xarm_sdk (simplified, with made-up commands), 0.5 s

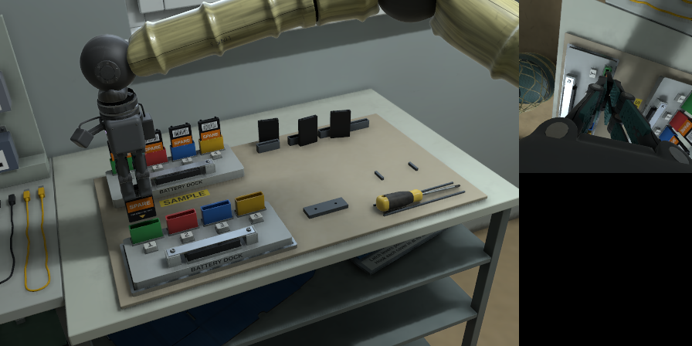R 825 192 156, 0 0 -100, 94 -33 0, 8. Base. Camera 71 503 667, 66 -52 -54, -64 -76 -5
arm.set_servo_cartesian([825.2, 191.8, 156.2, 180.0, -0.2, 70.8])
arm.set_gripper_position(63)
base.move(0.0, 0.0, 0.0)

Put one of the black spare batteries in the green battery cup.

arm.set_servo_cartesian([824.7, 192.0, 143.9, 180.0, -0.2, 70.8])
arm.set_gripper_position(4)
